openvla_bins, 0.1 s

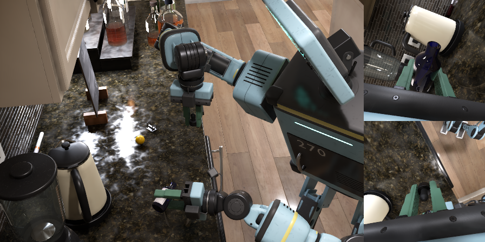R 33 1 1359, 6 81 58, 96 11 -25, 22. L -57 209 1276, -97 -3 26, 17 69 71, 35. Camera 1039, -7 -81 -58

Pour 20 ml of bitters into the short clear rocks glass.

128 128 128 128 128 128 30 128 128 128 128 128 128 70
